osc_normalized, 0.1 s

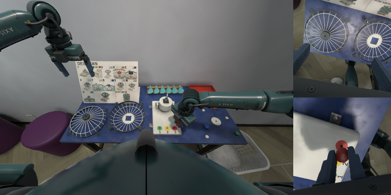R 364 -176 886, -1 0 -100, -87 -50 1, 21. L 490 309 1127, -1 1 -100, -1 -100 -1, 110. Base. Head 0 48. Camera 108 0 1387, 67 0 -74, 0 -100 0

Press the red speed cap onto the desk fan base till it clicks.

[-0.003, 0.004, -0.035, 0.000, 0.000, 0.000, 1.00, 0.000, 0.000, 0.000, 0.000, 0.000, 0.000, -1.00, 0.000, 0.000, 0.000, 0.000, 0.000]
